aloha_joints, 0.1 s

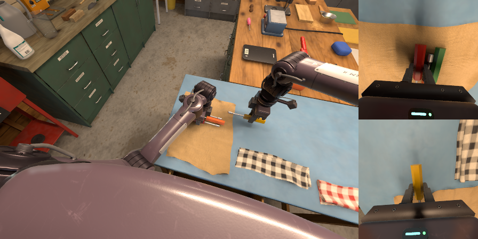R joints 93 33 -113 79 -69 7 49, 550 -207 947, 0 0 -100, -100 5 0, 24. L joints 18 -8 -25 83 3 -102 -70, 505 24 894, 0 0 -100, 100 -5 0, 24. Torso joints 822. Base. Camera 122 17 1517, 50 14 -86, 27 -96 0
[0.314, -0.133, -0.432, 1.449, 0.052, -1.785, -1.223, 0.22, 1.631, 0.571, -1.980, 1.371, -1.208, 0.124, 0.862, 0.22, 0.822, 0.000, 0.000, 0.000]

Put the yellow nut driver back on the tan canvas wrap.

[0.314, -0.134, -0.434, 1.443, 0.052, -1.782, -1.221, 0.35, 1.631, 0.571, -1.980, 1.370, -1.209, 0.125, 0.860, 0.19, 0.822, 0.000, 0.000, 0.000]
